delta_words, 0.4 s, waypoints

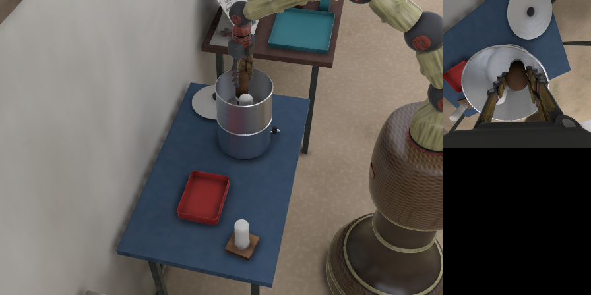R 26 1231 1429, 0 100 0, 66 0 75, 46. Camera 1531, -3 75 66, 100 4 0

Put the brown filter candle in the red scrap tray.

R left 1 up 112 near 4 tipaway 0 close 12
